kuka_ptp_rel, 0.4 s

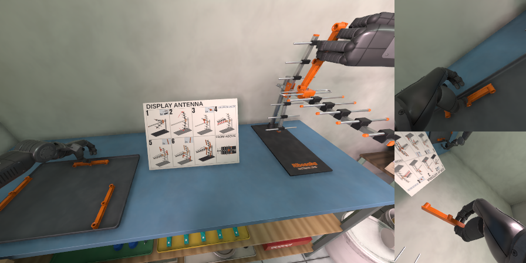R joints 76 44 -12 102 91 -64 -94, 557 -227 479, 97 23 0, -23 97 1, 8, tips 15 35 124, 23 59 125, 6 59 124, -10 43 56, -22 41 51. L joints 47 80 -46 78 76 -37 15, 538 598 36, 19 -1 -98, -95 -25 -18, 29, tips 15 -27 124, 24 -71 126, 6 -71 126, -10 -41 66, -22 -39 60. Torso joints 215. Base. Head 9 29. Camera 144 15 517, 80 13 -58, 15 -99 -2

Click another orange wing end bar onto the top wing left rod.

R: GRIP(0.0)
L: PTP_REL {A1 -2.13, A2 2.73, A3 -0.60, A4 3.08, A5 0.02, A6 2.10, A7 2.55}
L: GRIP(37.8)
L: SET_thumb({thumb_x -0.9, thumb_y 3.8, thumb_z 1.0})
